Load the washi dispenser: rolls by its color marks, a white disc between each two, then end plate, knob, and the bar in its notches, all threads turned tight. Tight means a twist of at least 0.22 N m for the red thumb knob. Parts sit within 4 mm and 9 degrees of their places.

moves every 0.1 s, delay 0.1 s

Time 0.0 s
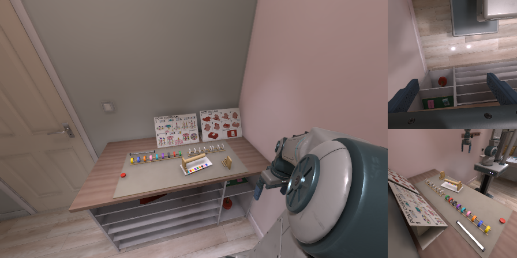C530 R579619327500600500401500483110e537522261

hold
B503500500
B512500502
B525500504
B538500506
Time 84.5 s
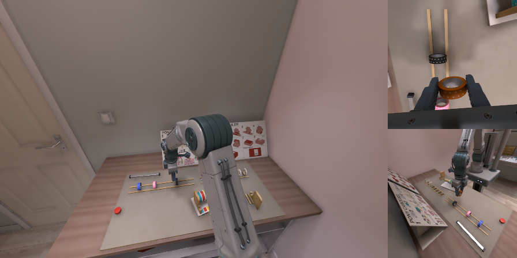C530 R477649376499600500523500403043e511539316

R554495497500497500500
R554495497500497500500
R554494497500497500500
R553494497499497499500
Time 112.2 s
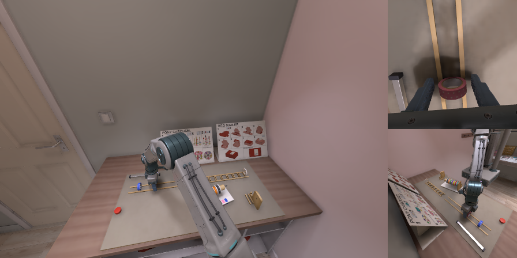C530 R444674381500600500514500401059e488561328

R500500500
hold
hold
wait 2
R501482500
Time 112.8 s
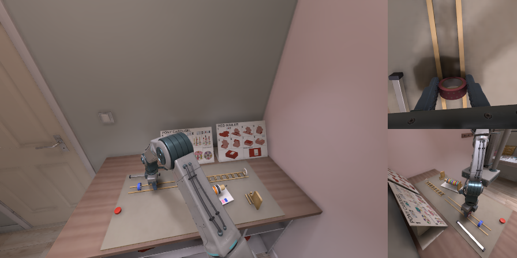C530 R444674381500600500514500401042e488561328

R504465499
R518460498500499500500
R533468497500498500500
R545478498500497500500
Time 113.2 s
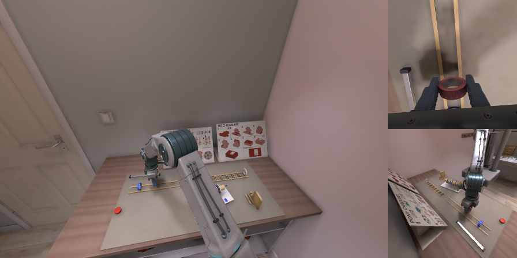C530 R447663380500600500515500401042e492554325

R551485497500497500500
R553489496500497500500
R552490496500497500500e526481488
R552490495499496500500
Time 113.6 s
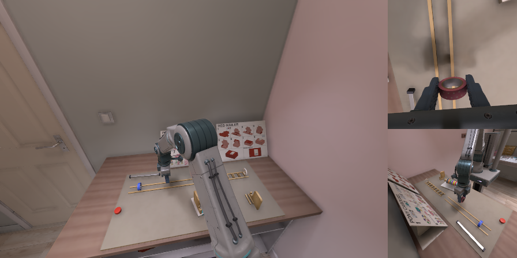C530 R467656379500600501519501402042e505543320

R552489496499496499500
R553489496500497499500
R553489496500497500500
R553490496500497500500
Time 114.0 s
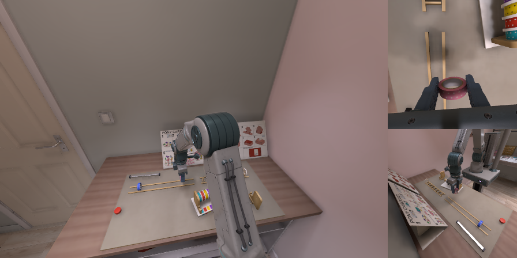C530 R489651376500600500524500403042e516537314

R553490496500497500500
R552490496499497500500
R552489496499497499500
R553489496500497499500
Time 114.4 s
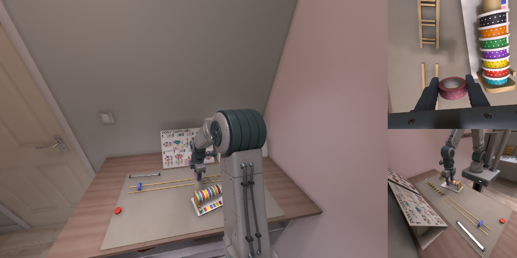C530 R511647374499600500529500404042e527532309

R553489495500497500500
R553489495500497500500
R552491496500497500500
R551494496500496499500
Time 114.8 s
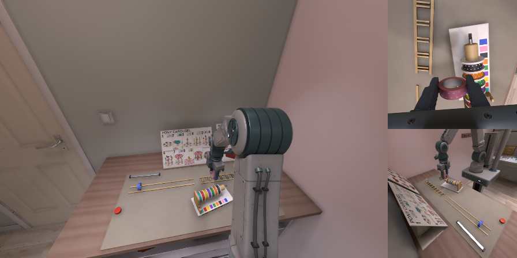C530 R534642372500600500533500406042e535529304

R549500496500496499500
R537516497
R523531499
R510537500
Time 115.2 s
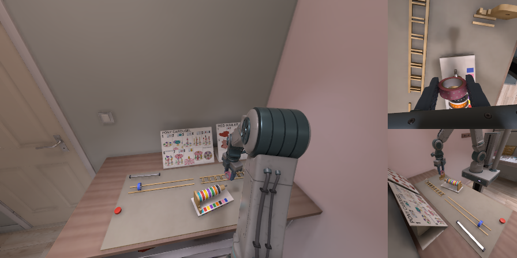C530 R553643370500600500537500407042e541529304

R503534500500500500500
R500521499e499508514
hold
R499500500
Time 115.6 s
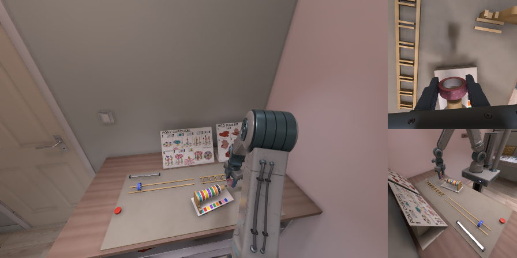C530 R556657370500600500537500407042e543534311

hold
R499501500
R493507497
R488513495
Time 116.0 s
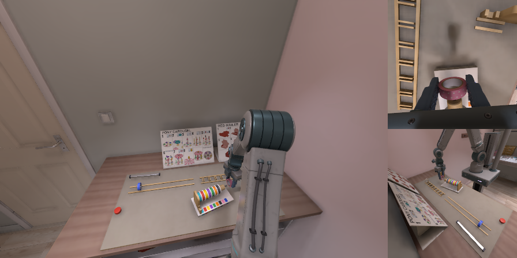C530 R556657370500600500537500407042e543534312

R486512495
R488507495
R489502495
R489500496
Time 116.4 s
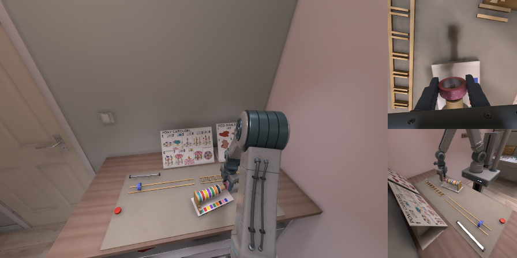C530 R551661368500600500537500407042e541535313

R489499496
R490500495
R490500495
R490500496
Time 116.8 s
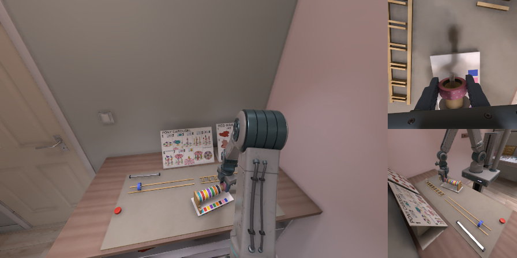C530 R546661366500600500537500407042e539534312

R490499496
R491499496
R494500498
R497500499500500500520
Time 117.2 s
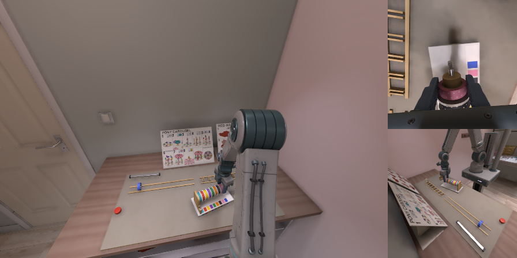C530 R542661365500600500537500407042e537533311

hold
hold
hold
hold
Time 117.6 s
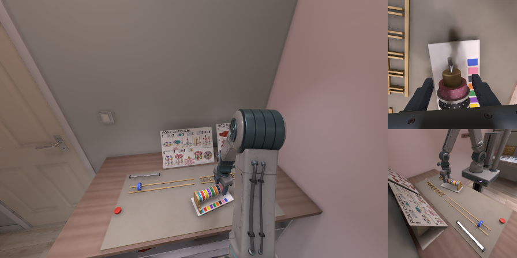C530 R541661364500600500537500407062e537533311

hold
R505485504
R511472509500501500500
R524477517500503500500
R534493525500505500503
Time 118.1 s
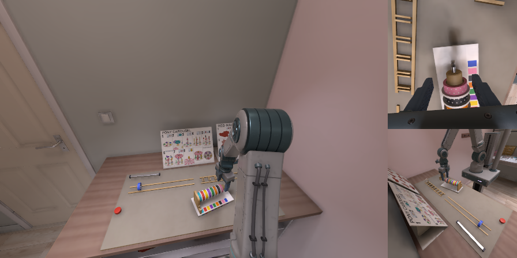C530 R544654367500600500536500407062e537531308

R541504531499506500500
R542506532500506500500
R541507531500507500500
R541508531500507500500
